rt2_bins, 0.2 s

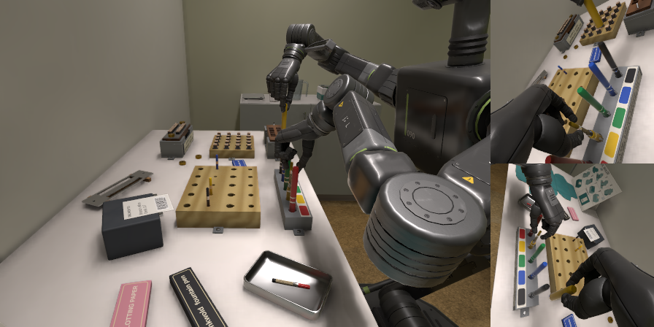R 411 -185 240, 0 0 -100, 57 82 0, 2, tips 15 34 124, 16 57 126, 7 45 63, -10 43 56, -22 42 51. L 410 5 129, 7 -6 -100, -74 66 -9, 5, tips 16 -32 124, 16 -62 125, 7 -43 75, -10 -40 66, -22 -39 60. Base. Camera 522 641 402, 1 -92 -39, -100 -1 1

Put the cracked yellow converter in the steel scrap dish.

0 128 128 128 128 128 128 255 128 128 128 128 128 128 128 128 128 128 128 128 128 128 128 128 128 121 128 128 128 240 128 128 128 128 128 128 128 128 128 128 128 128 128 128 128 128 128 128
